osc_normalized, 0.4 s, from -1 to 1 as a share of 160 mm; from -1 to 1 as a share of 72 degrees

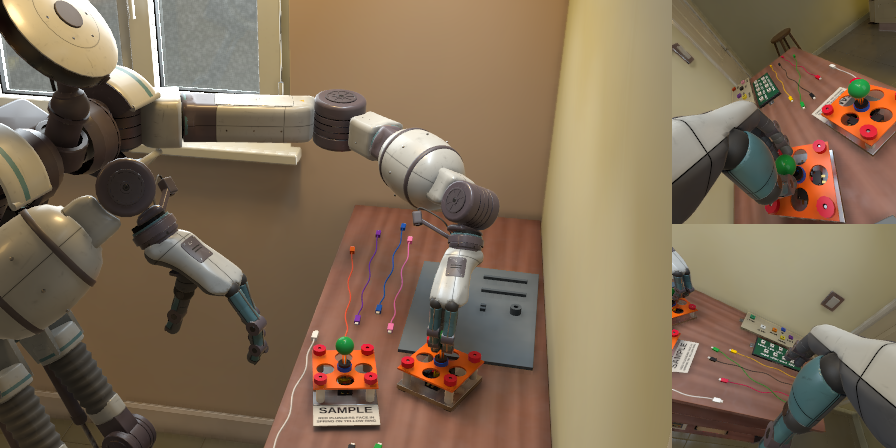R 618 -331 319, 0 0 -100, 100 0 0, 119, tips 21 -14 152, 30 130 154, 6 130 155. L 845 102 112, 0 0 -100, -18 98 0, 26, tips 21 -33 153, 34 -81 155, 9 -79 154. Base. Camera 1216 -1279 1059, -35 82 -45, 92 40 1

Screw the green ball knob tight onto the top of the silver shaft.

[0.000, 0.000, 0.000, 0.000, 0.000, 0.000, -1.00, 0.000, 0.000, 0.000, 0.000, 0.000, 0.000, 0.000, 0.000, 0.000, -0.005, -0.005, 0.034, 0.000, 0.000, 0.000, 0.81, -0.001, 0.002, 0.003, 0.000, 0.000, 0.000, 0.000, 0.001, 0.002, 0.000, 0.000, 0.000]
